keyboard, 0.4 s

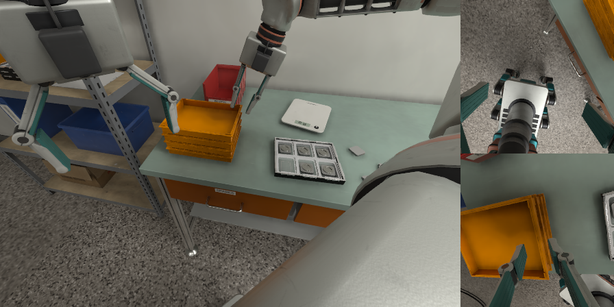R 36 291 512, -30 95 6, 93 31 -20, 38. L -161 196 217, 0 100 0, 84 0 55, 144. Camera 464, 0 70 72, 100 0 0

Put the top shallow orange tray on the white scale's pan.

R> a3 f15
